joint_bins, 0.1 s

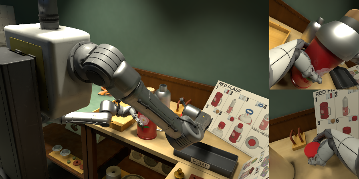R joints 32 34 -32 60 -121 22 -135, 767 -199 72, 29 67 -69, 91 -41 0, 59, tips 12 12 134, 26 86 135, 7 88 135, -11 46 60. L joints 6 13 -47 94 -18 -17 110, 549 -73 101, 19 -92 -34, -98 -20 0, 104, tips 9 11 132, 25 -111 134, 7 -111 135, -11 -110 131. Torso joints 849. Base. Camera -387 -760 752, 71 59 -38, 65 -76 3

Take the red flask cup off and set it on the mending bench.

129 126 122 118 146 120 112 110 128 128 128 128 128 128 128 128 128 128 128 128 128 128 128 128 128 128 128 223 128 128 128 128 128 128 128 128 128 128 128 128 128 128 128 128
